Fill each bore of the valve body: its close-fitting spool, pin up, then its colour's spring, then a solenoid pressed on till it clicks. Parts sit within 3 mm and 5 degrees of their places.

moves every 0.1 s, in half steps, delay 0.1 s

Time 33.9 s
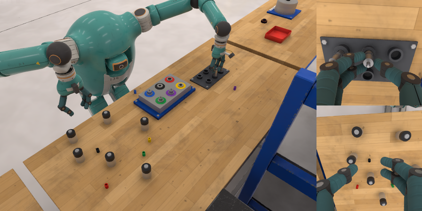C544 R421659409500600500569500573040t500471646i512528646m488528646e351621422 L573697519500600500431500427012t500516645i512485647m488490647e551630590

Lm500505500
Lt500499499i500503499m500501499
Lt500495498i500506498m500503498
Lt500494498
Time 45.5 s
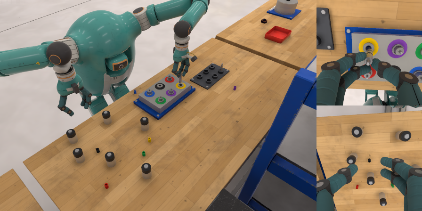C544 R421659409500600500569500573040t500471646i512528646m488528646e351621422 L522681489500600500431501427002t500511644i512488647m488496644e550620559

L503520500
L500514500
L499512501
L499512501501500499500
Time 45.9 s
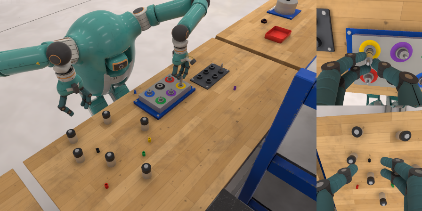C544 R421659409500600500569500573040t500471646i512528646m488528646e351621422 L522685489504600502432505427002t500511644i512488647m488496644e550621557

hold
L500502500500500500500
hold
hold
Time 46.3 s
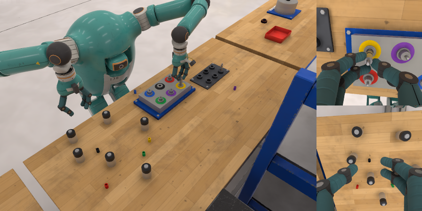C544 R421659409500600500569500573040t500471646i512528646m488528646e351621422 L522686490505600503432505427002t500511644i512488647m488496644e550622556

L500508500
L500518500
L500528500
L500528500t500495498i500512495
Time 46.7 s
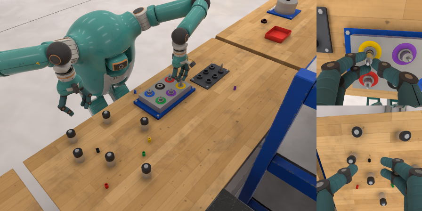C544 R421659409500600500569500573040t500471646i512528646m488528646e351621422 L522689490505600503432505427002t500511644i512488647m488496644e550623556

L500522500
L500514500
hold
hold
